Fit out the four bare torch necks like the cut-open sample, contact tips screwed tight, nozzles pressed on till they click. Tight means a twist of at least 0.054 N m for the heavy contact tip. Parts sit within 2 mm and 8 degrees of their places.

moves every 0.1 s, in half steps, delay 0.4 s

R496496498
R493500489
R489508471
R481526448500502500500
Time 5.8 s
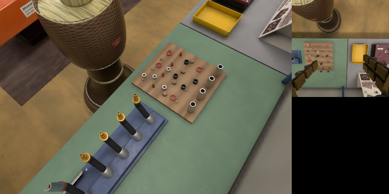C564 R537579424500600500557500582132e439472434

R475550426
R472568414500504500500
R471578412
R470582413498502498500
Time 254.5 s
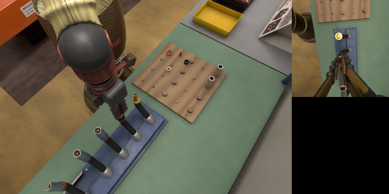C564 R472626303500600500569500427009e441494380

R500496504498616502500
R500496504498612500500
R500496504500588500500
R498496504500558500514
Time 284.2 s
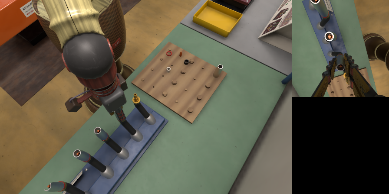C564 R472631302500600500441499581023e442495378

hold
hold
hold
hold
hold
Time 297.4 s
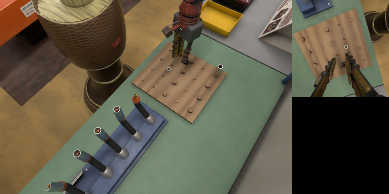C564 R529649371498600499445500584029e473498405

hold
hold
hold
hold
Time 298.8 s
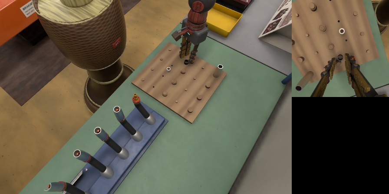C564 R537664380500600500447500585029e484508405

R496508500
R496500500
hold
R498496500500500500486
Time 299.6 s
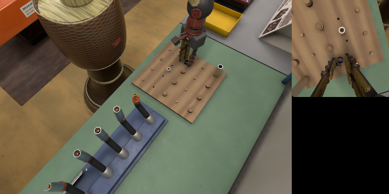C564 R537670380500600500447500585029e487512404

hold
hold
hold
R498498498500500500494
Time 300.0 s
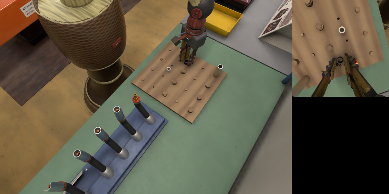C564 R537670380500600500447500585020e487512404

hold
hold
hold
hold
hold
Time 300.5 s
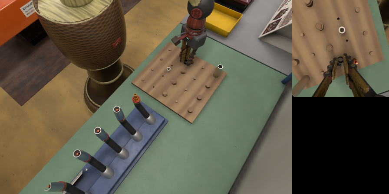C564 R537670380499600500447500585019e487512404

hold
R496476500500498498500
R493452495500496498500
R480426478500494500500
R460416458500494502500
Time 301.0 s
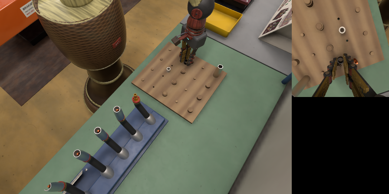C564 R537670380499600500447499585019e487512404

R446414439500494500500
R437422428500492502500
R430430420500492502500
R430434416500492502500
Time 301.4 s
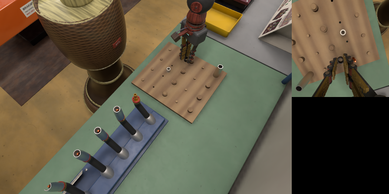C564 R536662378500600500445500584019e482506405

R426440417500492502500
R426442415498490502500
R423446413498492502500
R421450411498492502500
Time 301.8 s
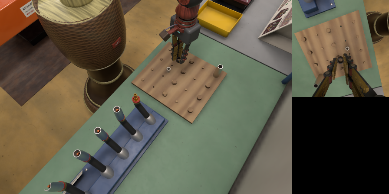C564 R522644362501600500440500580019e464494402

R421452409498492502500
R421458411498492502500
R426464415500494502500
R430474420500494502500
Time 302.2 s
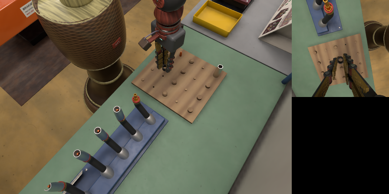C564 R506633344501600500435500576019e453490398

R446490439
R464504463
R484506483
hold
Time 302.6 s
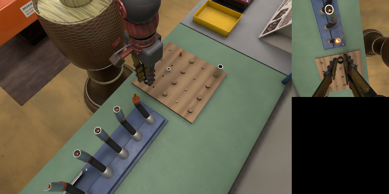C564 R491624325501600501432500573019e446489392

hold
hold
R498496502
hold
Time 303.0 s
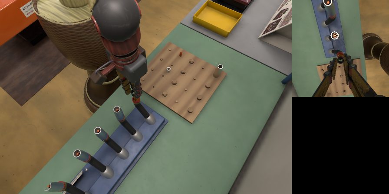C564 R484625318500600501431500572019e445490389

R500496504
hold
hold
R498496504
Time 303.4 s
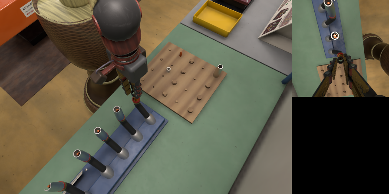C564 R484625318500600500431500572019e445490390

hold
hold
R500512502
R500530502
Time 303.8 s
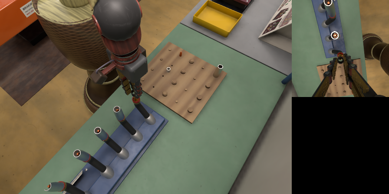C564 R484625318500600500431500572019e445490390

R500538502
R498534502
R498524504
R498514504498500500500
R498506504
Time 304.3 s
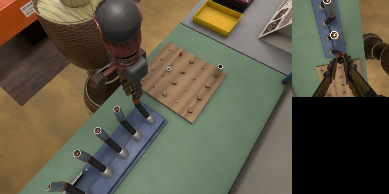C564 R485628318500600501431500572019e446491388

hold
hold
R498498502500500500514
R498498502500500500511
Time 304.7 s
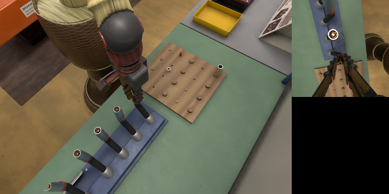C564 R485634318500600500431500572019e447493386

hold
hold
hold
hold
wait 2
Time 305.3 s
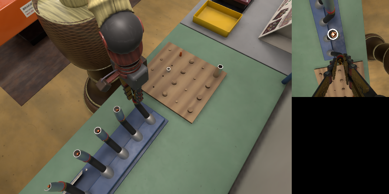C564 R485635318500600500431500572019e447494386

R500474502
R503454508
R515444527
R529454553500500500497
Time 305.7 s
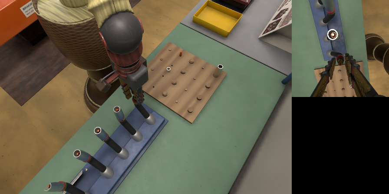C564 R484635318500600500431500572030e447494385

R545486576
R555524591
R558550597
R557556595
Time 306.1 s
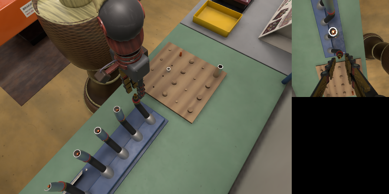C564 R486627322500600500431500572030e446490390

R553560593
R551562590
R548568586
R548574582
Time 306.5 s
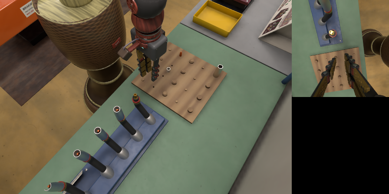C564 R498632340499600499431500572027e450489397

R543580572
R536578559
R522564538
R508544519
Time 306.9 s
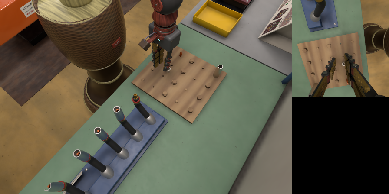C564 R511649361499600499431500572027e463495401

R501522506
hold
hold
hold
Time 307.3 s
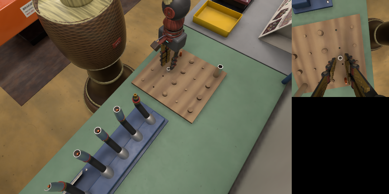C564 R516662370499600499431500572027e471502400

hold
hold
R498498498
hold
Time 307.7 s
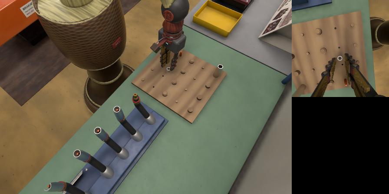C564 R516664370500600500431500572027e473504400

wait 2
R498512498
R498524498
R496528498
R498518498
R498508500
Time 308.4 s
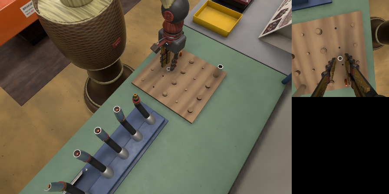C564 R517665370500600500431500572027e473504399

R498500500
hold
R498496500500502500486
hold
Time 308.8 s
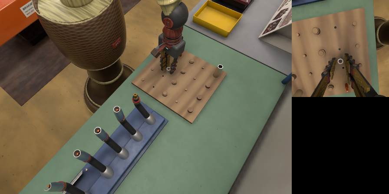C564 R516670370500600500431500572027e476508397

hold
hold
hold
hold
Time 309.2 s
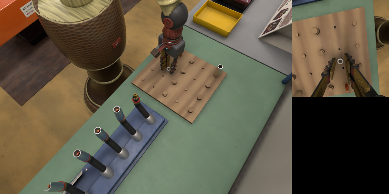C564 R516670370500600500431500573027e476508397

R496498498500500500494
hold
hold
hold
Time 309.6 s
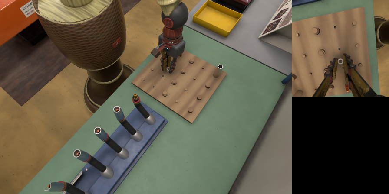C564 R516670370500600500431500573016e476508397

R498476500
R496454496
R486428479
R472416462
R464408441
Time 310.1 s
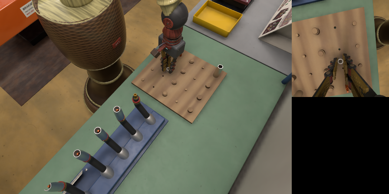C564 R516670370499600500431500573016e476508397

R455412430
R450418422
R448422421
R448426417
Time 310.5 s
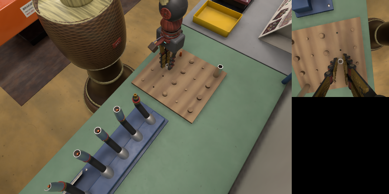C564 R514657366500600500431500573016e468499400

R446430415
R443436411
R443440409
R443452411
